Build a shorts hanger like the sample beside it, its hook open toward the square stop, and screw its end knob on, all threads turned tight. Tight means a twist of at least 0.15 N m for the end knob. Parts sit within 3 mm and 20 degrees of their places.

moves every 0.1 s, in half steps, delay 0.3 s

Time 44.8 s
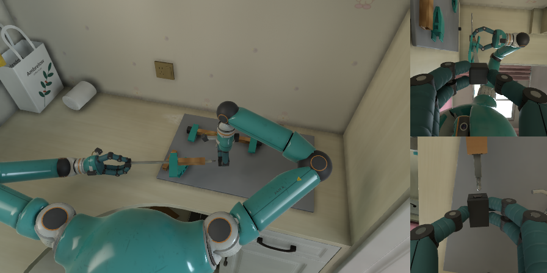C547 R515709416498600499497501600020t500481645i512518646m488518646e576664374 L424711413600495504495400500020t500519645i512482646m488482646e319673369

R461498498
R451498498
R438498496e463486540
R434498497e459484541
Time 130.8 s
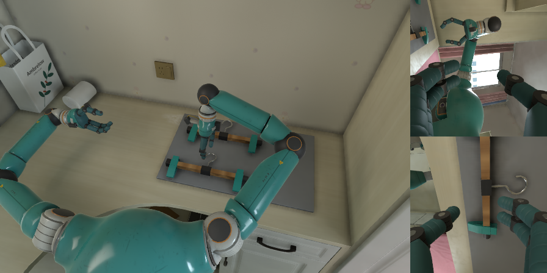C547 R499702423496599486525514596050t500466646i512533647m488533647e562663392 L404683443595481475479402497049t500534645i512467646m488467647e326702387

hold
hold
hold
hold
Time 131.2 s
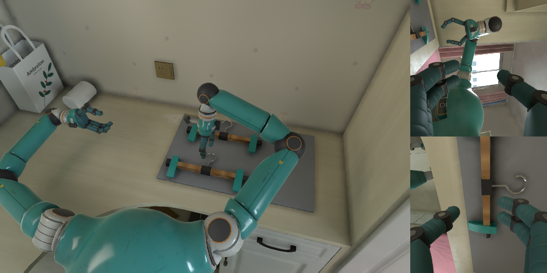C547 R499701423496599486525514596050t500466646i512533647m488533647e562663392 L404683443595481475479402497049t500534645i512467646m488467647e326702387

hold
hold
hold
hold
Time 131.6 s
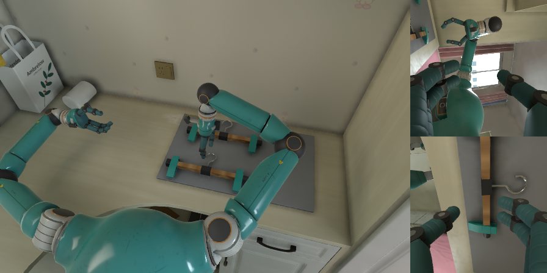C547 R499702423496599486525514596050t500466646i512533647m488533647e562663392 L404683443595481475479402497049t500534645i512467646m488467647e326702387

done
